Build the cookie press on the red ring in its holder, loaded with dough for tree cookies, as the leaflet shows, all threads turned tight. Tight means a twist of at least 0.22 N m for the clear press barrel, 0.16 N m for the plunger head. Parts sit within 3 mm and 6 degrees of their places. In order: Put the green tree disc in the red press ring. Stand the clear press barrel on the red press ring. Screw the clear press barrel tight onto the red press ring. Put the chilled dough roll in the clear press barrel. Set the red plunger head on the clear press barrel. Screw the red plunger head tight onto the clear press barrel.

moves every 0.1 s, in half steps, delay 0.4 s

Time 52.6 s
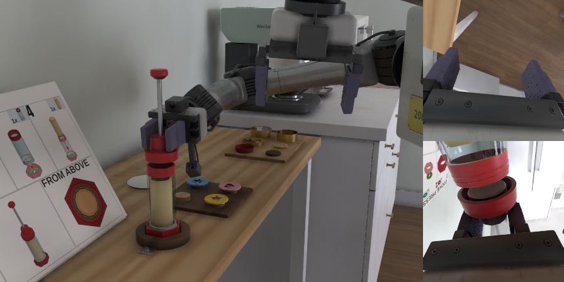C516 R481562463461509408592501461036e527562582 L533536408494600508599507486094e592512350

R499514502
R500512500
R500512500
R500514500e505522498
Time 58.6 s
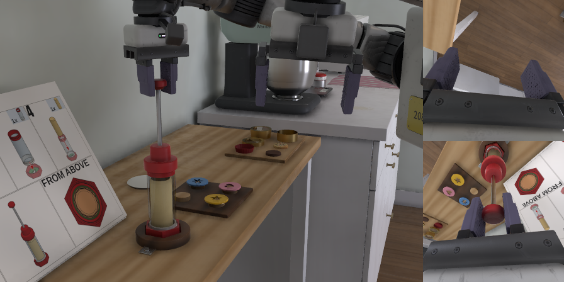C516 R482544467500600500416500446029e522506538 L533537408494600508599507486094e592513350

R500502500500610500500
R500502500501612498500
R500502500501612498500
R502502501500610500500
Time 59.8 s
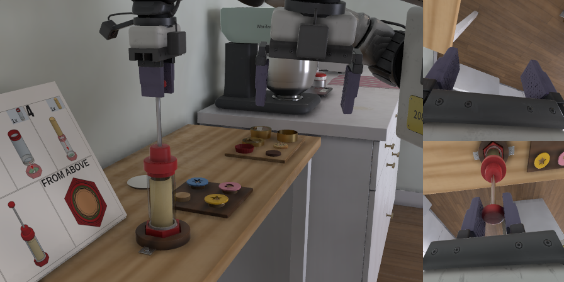C516 R482544467501600499544500590029e527494535 L533536408494600508599507486094e592513350

R500502500501564498500
R500502500500534500500
R500500500500504500500
R500498500500456500500
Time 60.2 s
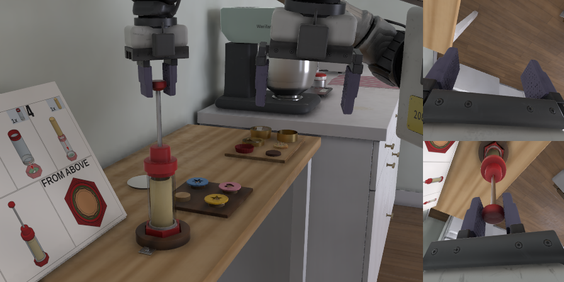C516 R482544467500600499595500530029e530489533 L533537408494600508599507486094e592513350

R500500500500412500500e492514507
R500500500500394500500
R500500500500392500500
R499500502500392500500
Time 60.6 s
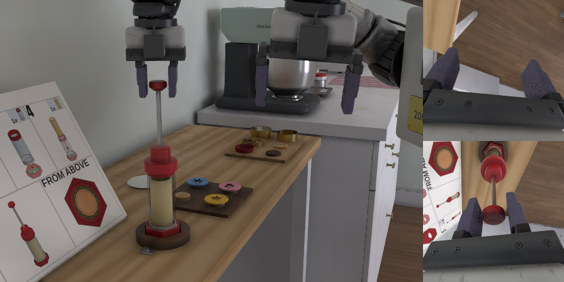C516 R482544467500600499600500502038e531488532 L533537408494600508599507486094e592513350

R500500500500390500500
R500500500500390500500
R500500500500390500500
R500500500499390502500e491514509
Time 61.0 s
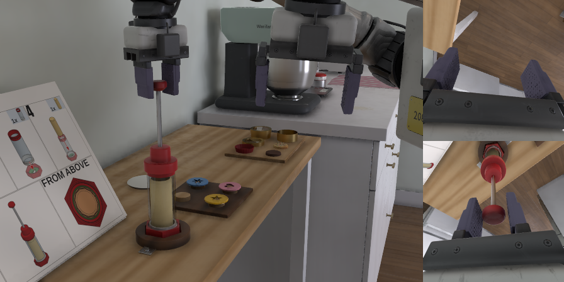C516 R482544467501600500574500567038e528492534 L533537408494600508599507486094e592513350

R500500500498392499500
R500500500498392499500
R500502500500392500500
R501500498500390500500
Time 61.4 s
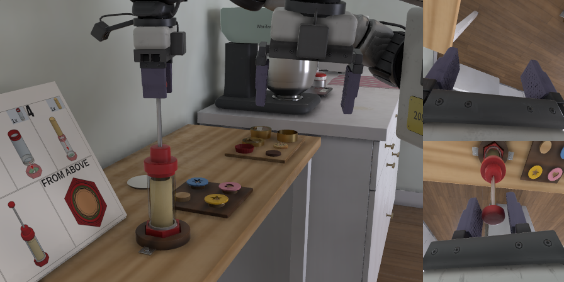C516 R482544467500600500511500599038e525497536 L533536408494600508599507486094e592513350

R501500498500390500500e495514502
R500500500499392502500
R502500501500392500500
R499502502500390500500
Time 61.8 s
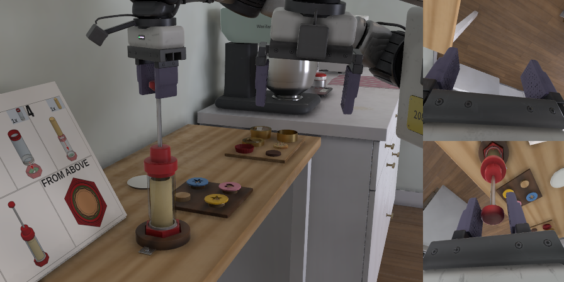C516 R482544467500600500428500569038e523501538 L533537408494600508599507486094e592513350

R498500499500392500500
R500500500500392500500e497510501
R500500500500392500500
R500500500500390500500
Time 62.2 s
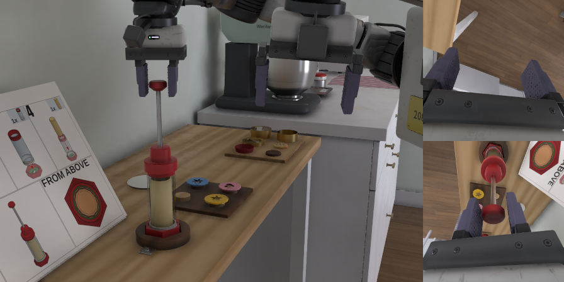C516 R482544467500600500400500504038e522504538 L533537408494600508599507486094e592513350

R500500500500390500500
R500500500500392500500
R500500500500396500481
R500500500500418500500
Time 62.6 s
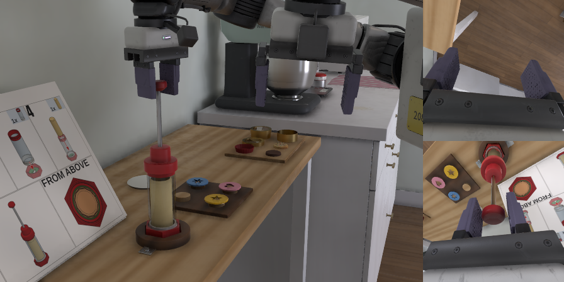C516 R482544467500600500436500423038e521507539 L533537408494600508599507486094e592513350

R500502500500444500500e499502502
R500500500500472500500
R500500500500490500500
hold
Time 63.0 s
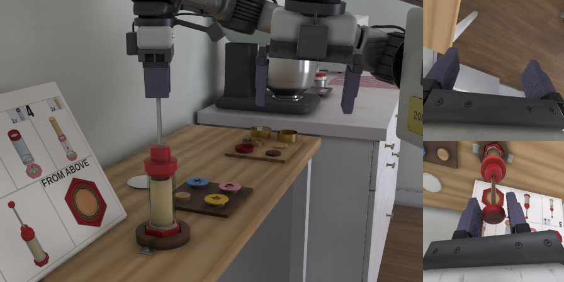C516 R482544467500600500512500401038e520511539 L533536408494600508599507486094e592513350

hold
hold
hold
R500500500500544500500
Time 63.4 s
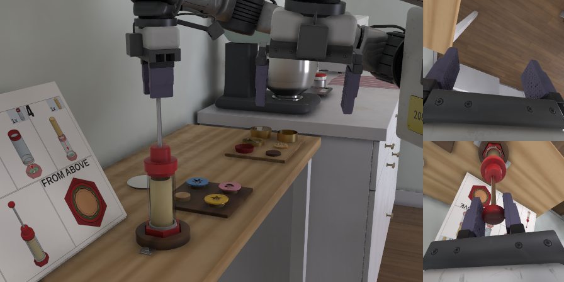C516 R482544467500600500538500407029e520511539 L533537408494600508599507486094e592513350

R500500500500586500500
R500500500500602500500
R500500500500602500500e506484501
R500500500500602500500
R500500500500602500500
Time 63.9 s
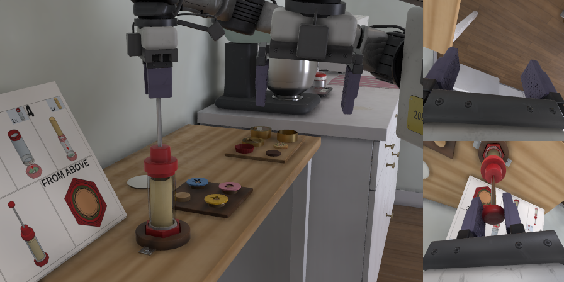C516 R482544467500600500516500401029e520511539 L533537408494600508599507486094e592513350

R500500500500602500500
R500500500500604500500
R500500500500604500500e507482499
R500500500500604500500
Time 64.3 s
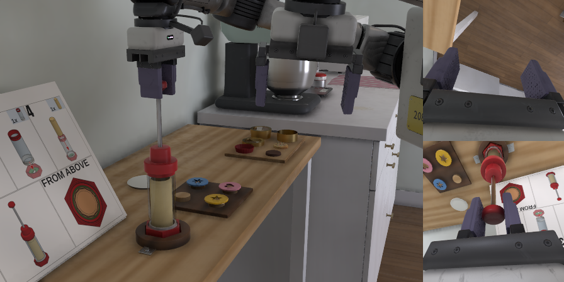C516 R482544467500600500443500418029e521508539 L533537408494600508599507486094e592513350

R500500500500604500500
R500500500500602500500
R500500500500602500500
R500500500500602500500e509480496
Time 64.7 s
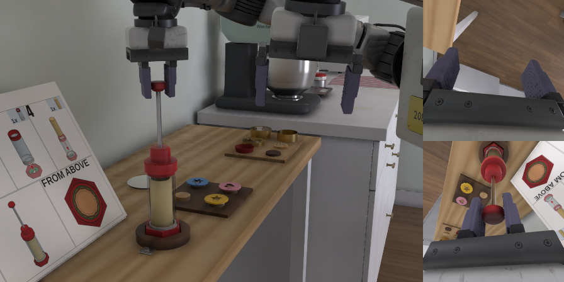C516 R482545467500600500402500481029e522505538 L533536408494600508599507486094e592513350

R500500500500602500500
R500500500501604498500
R500500500501604498500
R500500500500602500500
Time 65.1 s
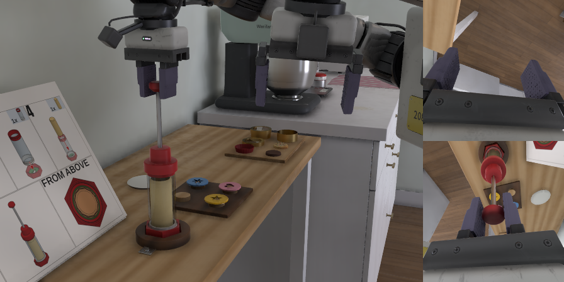C516 R482545467500600500416500555029e523503538 L533537408494600508599507486094e592513350

R500500500500602500500
R500500500500602500500e513476493
R500500500500602500500
R500500500500604500500
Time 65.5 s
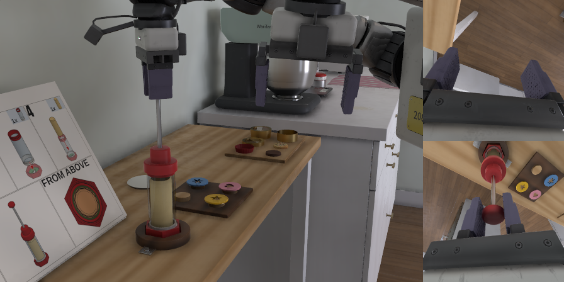C516 R482545467500600500469500595029e525499537 L533537408494600508599507486094e592513350

R500500500500604500500
R500498500500602500500
R500498500500592500500
R500498500500582500500
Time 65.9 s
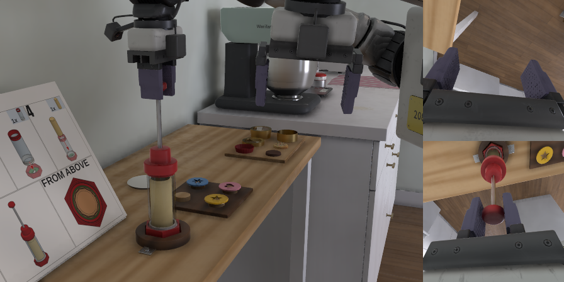C516 R482545467500600500544500590029e527494536 L533536408494600508599507486094e592513350

R500498500500566500500
R500498500500552500500
R499498502500532500500
hold
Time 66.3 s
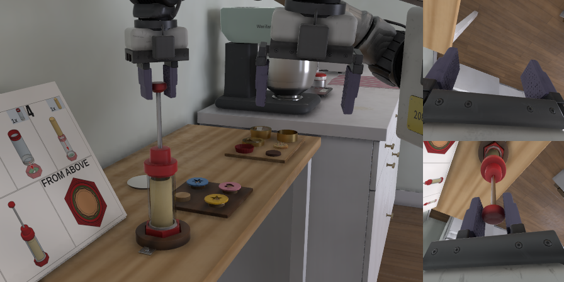C516 R482545467500600500595500531029e529491534 L533537408494600508599507486094e592513350

hold
R500500500501502498513
hold
hold
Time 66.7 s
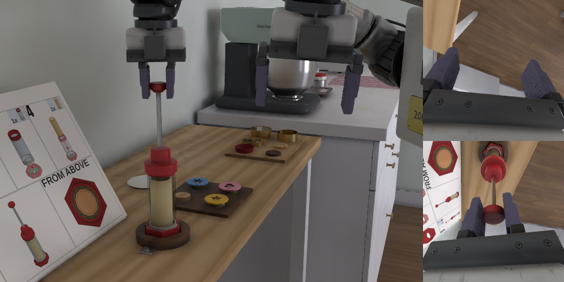C516 R482545467500600499600500502029e530489533 L533537408494600508599507486094e592513350

R500500500500502500500
hold
hold
hold
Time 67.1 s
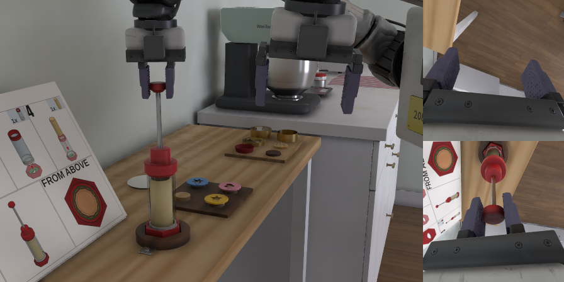C516 R482545467500600500600500502029e530489533 L533536408494600508599507486094e592513350

hold
R500474500500498500528
R502450501499492502500e516476499
R512448506495468513500e522464527
R526464515492444525500e523462564
R544476527490430533500
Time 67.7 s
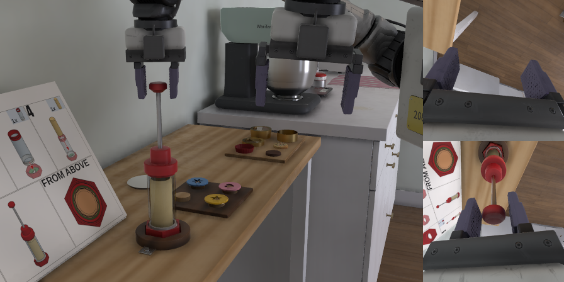C516 R482545467500600500600500501042e530489533 L533537408494600508599507486094e592513350

R559482535493426535500
R564490537499428538500
R562496536502430539500
R553502532508430542500
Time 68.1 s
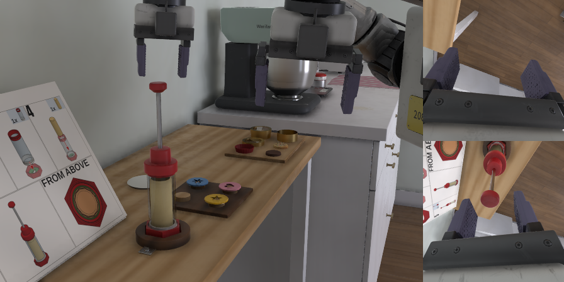C516 R485535468491599495597510523061e534482539 L533536408494600508599507486094e592513350

R544504525511432544500
R530506516515436546500
R518504509518438548500e521496533
R508500506521440551500e519494523
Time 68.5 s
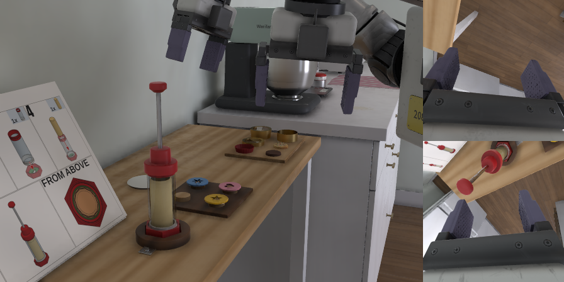C516 R498533476469593482564535569070e542476560 L533537408494599508599507486094e592513350

R504498505524444553500e511500522
R509490505527448552500e497516528
R514486507526454549500
R520484513524464541500
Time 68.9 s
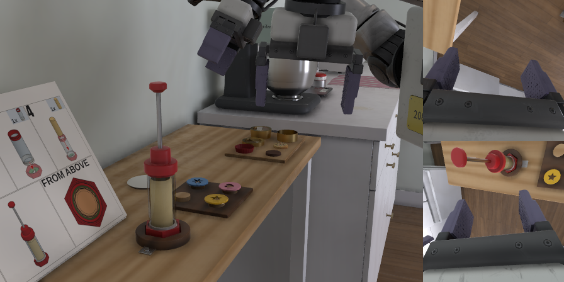C516 R505534480450581471509539592070e547475571 L533537408494599508599507486094e592513350

R526486515519476532500
R517490511509488518500
R505496503502496505500
hold
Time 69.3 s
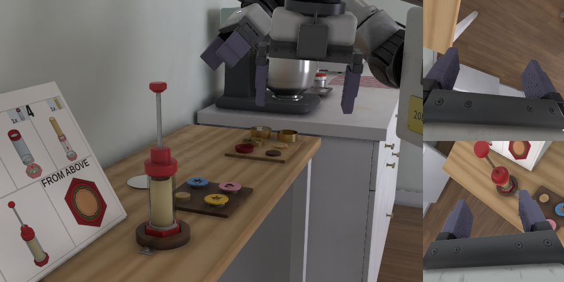C516 R507532482434565461461515591070e548477577 L533536408494599508599507486094e592513350

hold
hold
hold
hold
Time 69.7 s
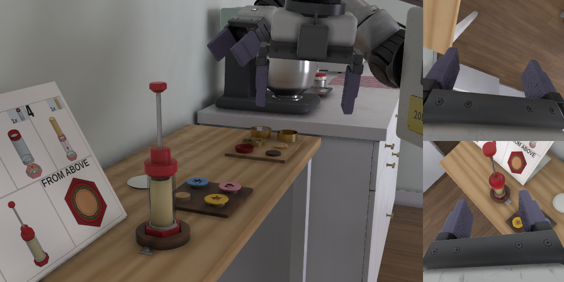C516 R511530484429557458449500586070e550476580 L533537408494600508599507486094e592513350

hold
hold
hold
hold
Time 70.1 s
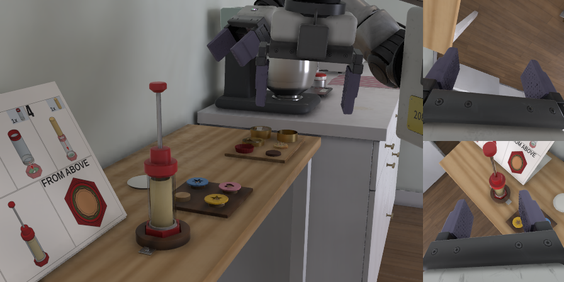C516 R511530484430557458449500586070e550476580 L533537408494600508599507486094e592513350

hold
hold
hold
hold
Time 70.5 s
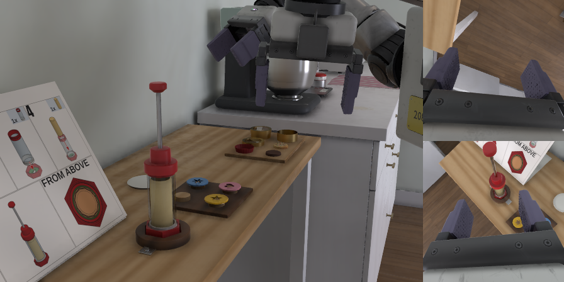C516 R511530484430558458449500586070e550476580 L533537408494600508599507486094e592513350

done
